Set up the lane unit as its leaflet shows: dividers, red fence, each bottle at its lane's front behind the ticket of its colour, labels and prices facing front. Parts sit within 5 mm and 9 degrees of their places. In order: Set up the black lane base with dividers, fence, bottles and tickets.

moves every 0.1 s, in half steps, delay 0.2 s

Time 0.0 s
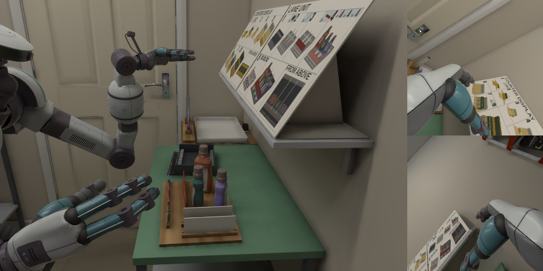C521 R465563359558484580572464441119t521486652i530630654m506630655e362678370 L486529555599494486486490402119t521513652i530370654m506370654e409640561

hold
L502504490502500500500t500497501i500503501m500504500
L503512476504502499500t500493501i500507501m500507500
L505520460511506498500t500490501i500510501m500510500
L505524448517510498500t500489500i500510500m500511500e474526509
L506526446525514497500t500490500i500510500m500511500e462524522
L508528444529518498500t500490500i500510500m500511500e453526535
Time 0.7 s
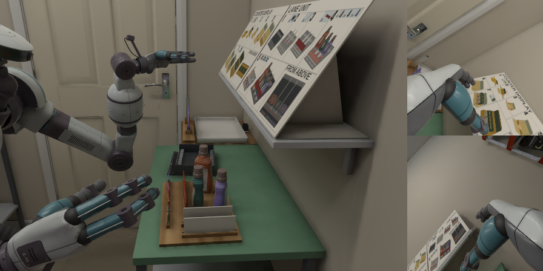C521 R465563359558484580572464441119t521486652i530630654m506630655e362678370 L486532549598494483483495402105t522505653i530380655m506379654e408643560

L508526444533520497500t500490500i500510500m500511500e450522542
L506526444534522495500t500489500i500510500m500511500e449518546
L507528442536522496500t500488500i500511500m500511500e450512548
L506528444536522496500t500489500i500511500m500511500e454504551
L509526442536522496500t500490500i500511500m500511500e458498552
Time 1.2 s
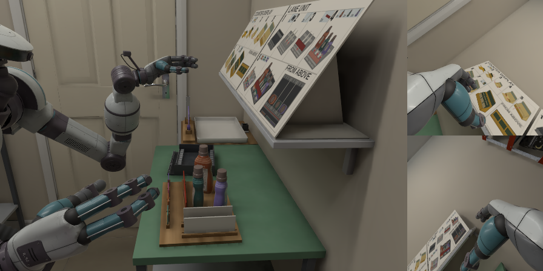C521 R465563359558484580572464441119t521486652i530630654m506630655e362678370 L488539534594498467468522408072t522489653i530396655m506396654e398648568

L509526442533522497500t500491500i500511500m500511500e464490552
L509524442533520497500t500491500i500511500m500511500e470484553
L507526442536522496500t500491500i500511500m500511500
L509526442536522496500t500490500i500506500m500511500
L508526444536522496500t500490500i500507500m500505500
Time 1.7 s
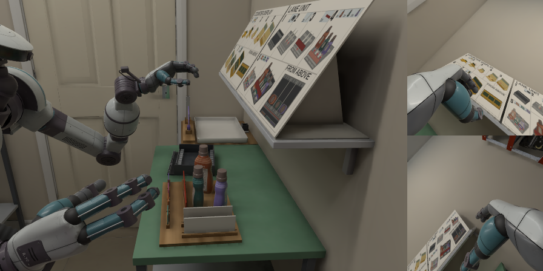C521 R465563359558484580572464441119t521486652i530630654m506630655e362678370 L490546519588508453455549425040t522474653i530414655m506414655e389647580

L509524442535522498500t500501500i500503500m500501500e491460551
L509524442535522498500t500493498i500509498m500503499e495452552
L509524442535520498500t500499500i500502500m500502500e502448548
L509524442536520496500t500496500e505444544
L509524441535522498500t500500501i500499500e511440541
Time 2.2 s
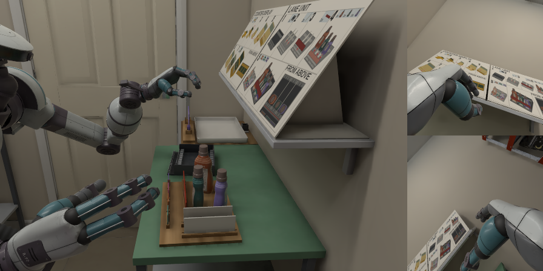C521 R465563359558484580572464441119t521486652i530630654m506630655e362678370 L491553503578522442446570453021t522464653i530424654m506422654e386639592

L509524441533522497500t501489497i500507497m500504498e516434538
L509524441533522497500t500499500i500499500m499500500e521430535
L509524441535522498500m500499500
L509522441535522498500
L509522441535522498500i500499500
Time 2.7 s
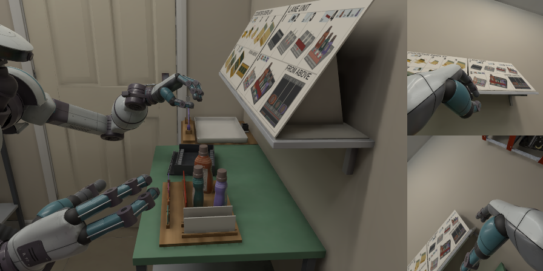C521 R465563359558484580572464441119t521486652i530630654m506630655e362678370 L493561487569538438443581486013t522458652i530425654m505424654e389625600

L506518456527516498500
L502508480515508499500
hold
hold
hold
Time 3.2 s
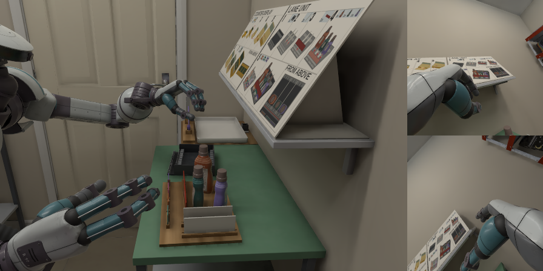C521 R465563359558484580572464441119t521486652i530630654m506630655e362678370 L494566477562550440445583511018t522461653i530423654m506423654e396610604

hold
hold
L500498498
hold
hold
hold
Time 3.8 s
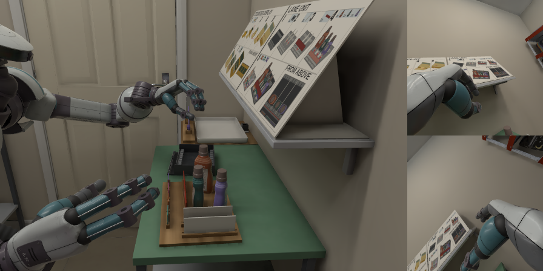C521 R465563359558484580572464441119t521486652i530630654m506630655e362678370 L494565477562550440444582511018t522461653i530423654m506423654e396609604

L504510474513508499500
L507522450527516498500
L510526437536520496500e540408503
L509526439536520496500e544396495
L507526438535520498500e545396489
L507528438535520498500
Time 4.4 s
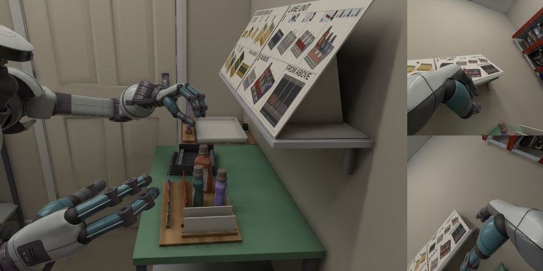C521 R465563359558484580572464441119t521486652i530630654m506630655e362678370 L495569469558558443448581528018t522461653i530423654m506423654e401599604

L507528438535520498500
L507528438537520498500
L507530438537520498500
L505530438535520498500
L505534440535520499500e539380445
